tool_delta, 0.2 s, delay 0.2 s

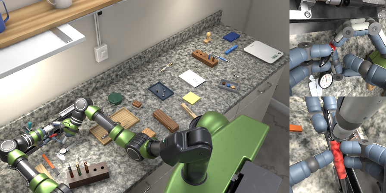R -473 1155 911, -89 42 -16, -39 -55 73, 9, tips 0 -14 129, 12 11 130, -12 13 130. L -467 1126 894, 24 72 65, 69 -60 42, 15, tips 0 16 129, 12 -16 131, -12 -16 131. Base. Camera 1206, 0 70 72, 100 1 0

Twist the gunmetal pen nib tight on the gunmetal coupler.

R500500500500500500491t500504498i500499499m500495498 L499508499500500500499t500499500i500501500m500501500
